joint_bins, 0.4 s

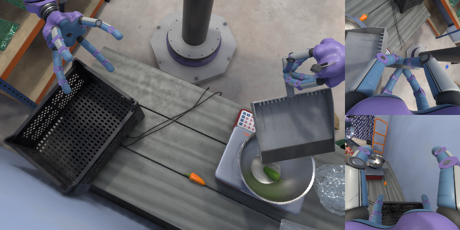R joints 1 24 87 127 -63 42, 641 -218 488, 61 79 -7, 71 -58 -40, 195, tips 0 -109 179, 109 0 179, 0 109 179, -109 0 179. L joints 6 39 90 114 -118 125, 501 362 403, -1 -57 -82, -15 -81 56, 18, tips 0 15 174, 15 6 174, -10 -22 178, -23 -10 176. Camera 958 97 1239, -28 -7 -96, -23 97 -1

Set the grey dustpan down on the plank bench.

128 128 128 128 128 128 216 128 138 128 114 128 128 128 114 128 142 128 128 79 157 173 109 206 97 4 128 128 128 128 128 128 128 128 128 128 128 128
